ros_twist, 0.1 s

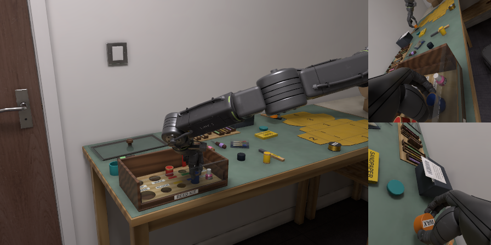R 647 -246 62, 7 -12 -99, 87 50 0, 30, tips 13 19 104, 20 61 105, 5 62 105, -9 36 47, -18 35 43. L 488 477 45, -4 -2 -100, -38 93 -1, 19, tips 13 -23 104, 20 -54 105, 6 -55 105, -8 -35 48, -18 -35 43. Base. Camera -135 1124 500, 69 -66 -31, -69 -72 0

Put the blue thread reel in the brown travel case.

right_twist: {linear: {x: 0.000, y: 0.000, z: 0.000}, angular: {x: 0.00, y: 0.00, z: 0.00}}
right_gripper: {position: 0.014}
right_thumb: {thumb_x: 0.000, thumb_y: 0.000, thumb_z: 0.000}
right_index: {index_x: 0.000, index_y: 0.000, index_z: 0.000}
right_middle: {middle_x: 0.000, middle_y: 0.000, middle_z: 0.000}
right_ring: {ring_x: 0.000, ring_y: 0.000, ring_z: 0.000}
right_little: {little_x: 0.000, little_y: 0.000, little_z: 0.000}
left_twist: {linear: {x: 0.000, y: 0.000, z: 0.000}, angular: {x: 0.00, y: 0.00, z: 0.00}}
left_gripper: {position: 0.004}
left_thumb: {thumb_x: 0.000, thumb_y: 0.000, thumb_z: 0.000}
left_index: {index_x: 0.000, index_y: 0.000, index_z: 0.000}
left_middle: {middle_x: 0.000, middle_y: 0.000, middle_z: 0.000}
left_ring: {ring_x: 0.000, ring_y: 0.000, ring_z: 0.000}
left_little: {little_x: 0.000, little_y: 0.000, little_z: 0.000}
cmd_vel: {linear: {x: 0.000, y: 0.000}, angular: {z: 0.00}}
